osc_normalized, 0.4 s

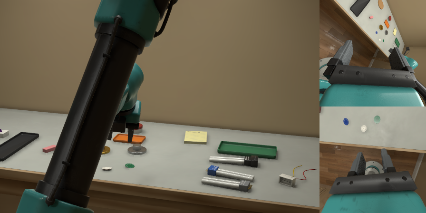R 606 -115 151, 46 21 -86, 27 -96 -9, 42. L 375 230 331, 82 -4 -58, 37 -73 57, 94. Camera -537 -560 581, 92 27 -28, 29 -96 1

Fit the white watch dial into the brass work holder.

[0.229, 0.305, -0.345, -0.062, 0.091, -0.121, 0.11, 0.000, 0.000, 0.000, 0.000, 0.000, 0.000, -1.00]
